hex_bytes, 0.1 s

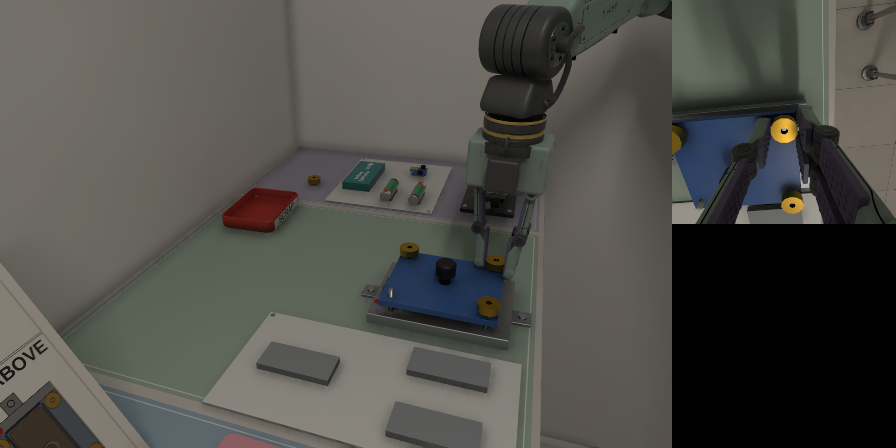R 186 326 537, 0 100 0, 90 0 -44, 23. Camera 1204, -1 46 89, 100 3 0

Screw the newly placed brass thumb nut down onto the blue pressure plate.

800800800800800800D7A
